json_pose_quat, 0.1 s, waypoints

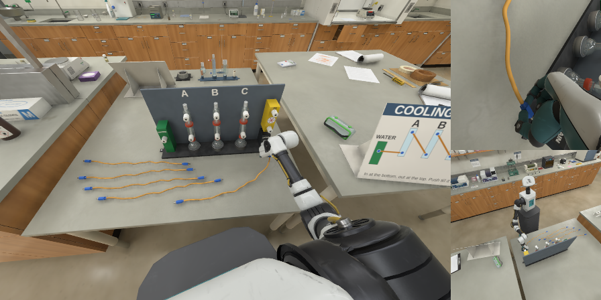R 480 -435 51, 27 -55 -79, 40 81 -43, 3, tips 19 33 107, 18 57 108, 7 45 62, -10 43 56, -22 42 51. Base. Head -19 49. Camera 76 -31 708, 61 -22 -77, -33 -94 0
{"arm": {"position": [0.480, -0.435, 0.051], "rotation": [0.189, 0.159, 0.933, -0.261], "gripper": 0.003, "thumb": [0.019, 0.033, 0.107], "index": [0.018, 0.057, 0.108], "middle": [0.007, 0.045, 0.062], "ring": [-0.010, 0.043, 0.056], "little": [-0.022, 0.042, 0.051]}, "base": [0.000, 0.000, 0.000], "head": [-0.336, 0.849]}

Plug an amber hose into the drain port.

{"arm": {"position": [0.502, -0.441, 0.052], "rotation": [0.194, 0.077, 0.948, -0.241], "gripper": 0.000, "thumb": [0.017, 0.040, 0.102], "index": [0.020, 0.046, 0.102], "middle": [0.007, 0.045, 0.063], "ring": [-0.011, 0.044, 0.055], "little": [-0.021, 0.042, 0.051]}, "head": [-0.350, 0.849]}
